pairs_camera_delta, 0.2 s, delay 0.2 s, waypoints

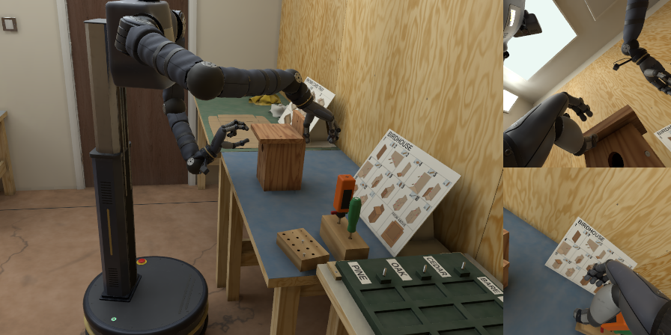R 218 -93 1402, 1 91 41, 99 -7 13, 57, tips 15 11 125, 21 83 126, 4 83 125, -12 84 122, -27 83 111. L -24 -123 1620, 98 -13 14, 6 91 41, 32, tips 15 -23 124, 24 -70 125, 6 -70 125, -10 -40 66, -22 -39 59. Base. Camera 723, 6 -92 -39

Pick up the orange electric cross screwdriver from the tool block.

R: position x=+29 y=+47 z=-78 rotation rx=-0.8 ry=-2.2 rz=+1.2 grip=+1 thumb thumb_x=+0 thumb_y=+0 thumb_z=+0 index index_x=+0 index_y=-1 index_z=+0 middle middle_x=+0 middle_y=+0 middle_z=+0 ring ring_x=+0 ring_y=+0 ring_z=+0 little little_x=-1 little_y=+3 little_z=-2 | L: position x=+0 y=+0 z=+0 rotation rx=-0.1 ry=+0.2 rz=-0.3 grip=-1 thumb thumb_x=+0 thumb_y=+0 thumb_z=+0 index index_x=+1 index_y=+0 index_z=+0 middle middle_x=+0 middle_y=+0 middle_z=+0 ring ring_x=+0 ring_y=+0 ring_z=+0 little little_x=+1 little_y=+0 little_z=+0 | base forward=+0 left=+0 turn_left=+0.0
